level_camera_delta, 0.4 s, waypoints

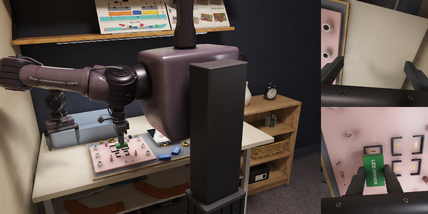R -222 592 1124, 0 100 0, -36 0 93, 33. L -452 517 995, 0 100 1, -88 0 -48, 110. Base. Camera 1459, -1 34 94, 100 4 0

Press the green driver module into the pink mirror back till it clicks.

R500512499500500500467 L500500500499500500500 B500500500
